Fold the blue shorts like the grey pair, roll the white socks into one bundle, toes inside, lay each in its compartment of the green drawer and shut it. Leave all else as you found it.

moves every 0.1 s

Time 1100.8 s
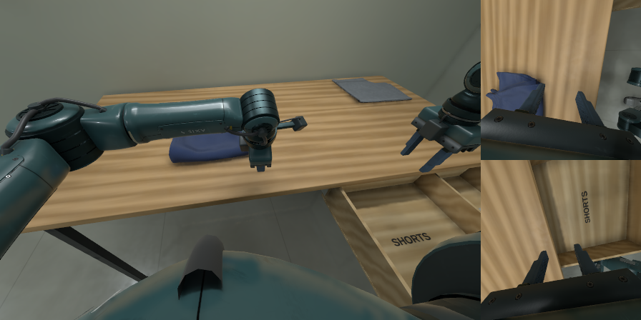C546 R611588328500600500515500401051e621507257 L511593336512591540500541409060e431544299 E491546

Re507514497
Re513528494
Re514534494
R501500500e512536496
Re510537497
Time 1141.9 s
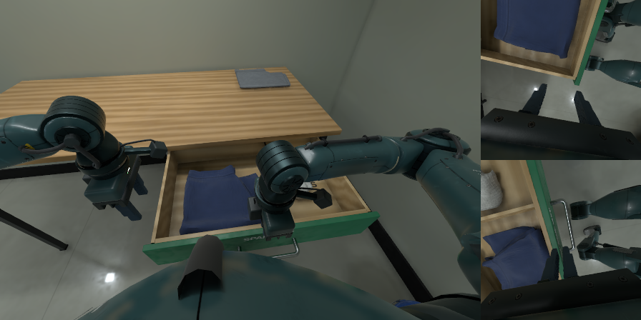C546 R511607290500600501514501401009e584562306 L439593298500600500514500401054e373544262 E491546

R499514488502500500500 L466487483
R499516489503500501491 L464488481500500500503
R500517492504500501500 L465489482
R500517495504500500500 L469490485500500501504
R500519498503500500500 L474492488
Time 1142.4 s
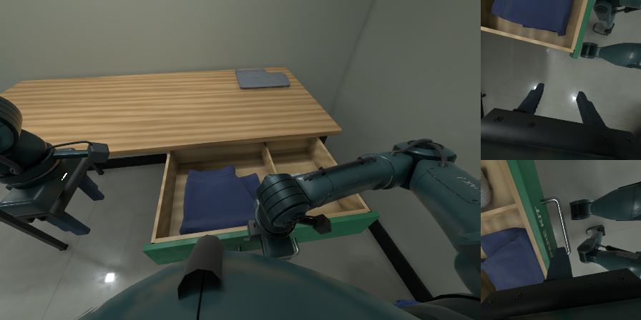C546 R511615285499600507514507401000e583567305 L421586289500600501514501401064e364541241 E491546

R500520501503500501500 L479494491499500500503
R500521501504500501500 L482495493
R500521501504500501500 L484496494500500500503
R500518501503500500500 L487497495
R500514501502500500500 L490498496
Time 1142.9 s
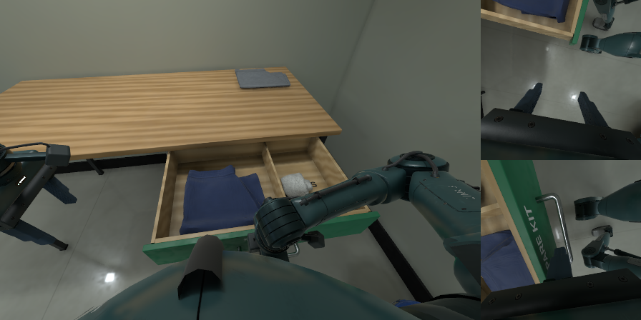C546 R511626285498599513514513402000e584572302 L412584285501600500514500401070e362540230 E491546

R500508500 L495499498
hold
L500500500
hold
R500500501
R499500503501500500500
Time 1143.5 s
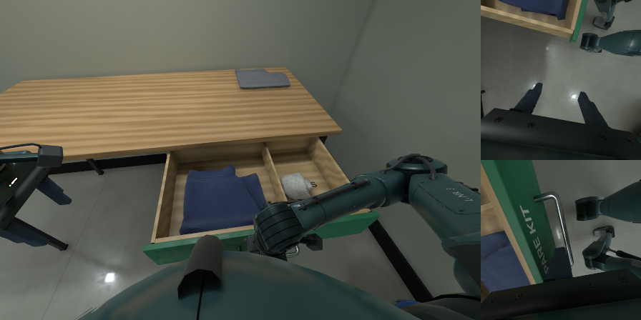C546 R511628285498599514514514402000e584573302 L410583284500600500514500401070e362540228 E491546

R499500505
R499500507501500500500
R499500509502500501500
R498500510
R498500510502500500500
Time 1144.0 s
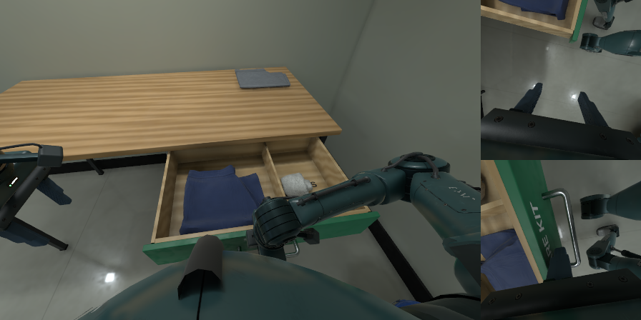C546 R510628290497599516514517402000e584572302 L410583284500600500514500401070e362540228 E491546

R499500511502500500500
R499500511502500500500
R498500514503501500500
R498500518504501501500
R498500519505500501500
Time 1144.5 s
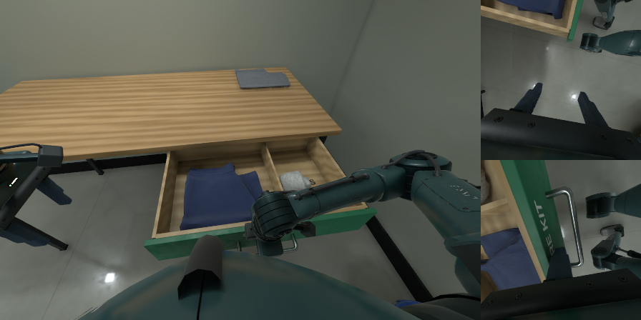C546 R510628295497598519514519403000e584571303 L410583284500600500514500401070e362540228 E491546

R498500519505500501500
R497500520505501500500
R497500522505501500500
R497500523506500501500
R497500524506500501500e500494503
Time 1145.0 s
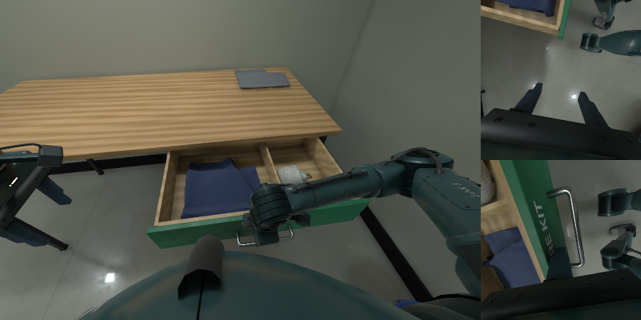C546 R508629303496597525514526404000e585570303 L410583284500600500514500401070e362540228 E491546

R497500524506501501500e499494503
R497500524506501501500e499496502
R497500524507500501500e500497502
R497500523507500501500
R497500522506501501500
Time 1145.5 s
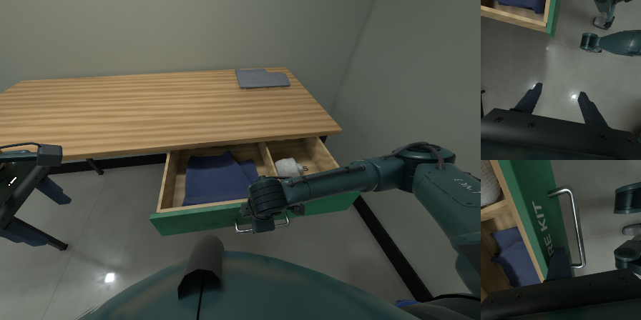C546 R507628312495594533514534407000e584568304 L410583284500600500514500401070e362540228 E491546

R497500521505501501500
R497500520505500501500
R498500518505500501500
R498500515504501501500
R498500513504501501500
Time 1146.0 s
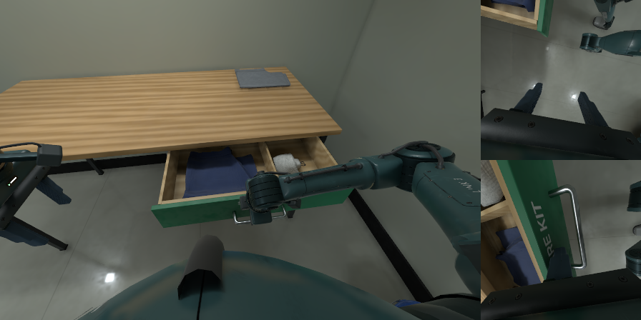C546 R506629319495592538513539409000e584567305 L410583284500600500514500401070e362540228 E491546

R499500510
hold
R499500506
hold
hold
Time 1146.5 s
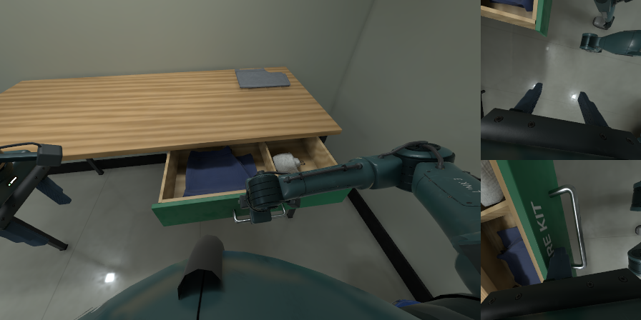C546 R506629320494592539513540409000e584567305 L410583284500600500514500401070e362540228 E491546

hold
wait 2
R499500510
R498500514503500501500
R497500518
R497500520504501501500
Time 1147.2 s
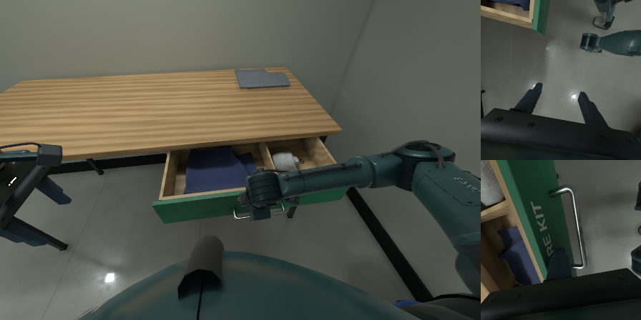C546 R506629322494591540514541410000e584567305 L410583284500600500514500401070e362540228 E491546

R497500522504501501500
R497500523504500501500
R497500524505500501500
R496500525505501501500
R496500526505501501500
